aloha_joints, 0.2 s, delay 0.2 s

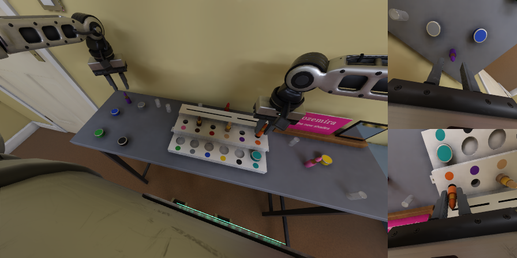R joints 99 35 -109 107 93 -74 66, 414 -120 83, 0 0 -100, -8 100 0, 18. L joints 103 69 -114 81 -83 79 -136, 455 461 94, 0 0 -100, -55 83 0, 35. Torso joints 421. Base. Head 18 55. Camera 108 22 443, 54 18 -82, 31 -95 0
[1.794, 1.201, -1.986, 1.411, -1.453, 1.384, -2.375, 0.32, 1.727, 0.604, -1.907, 1.866, 1.626, -1.298, 1.153, 0.17, 0.421, 0.000, 0.000, 0.000, 0.313, 0.962]

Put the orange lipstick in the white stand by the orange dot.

[1.770, 1.199, -1.988, 1.395, -1.454, 1.357, -2.377, 0.32, 1.727, 0.604, -1.907, 1.865, 1.627, -1.298, 1.153, 0.12, 0.421, 0.000, 0.000, 0.000, 0.310, 0.959]
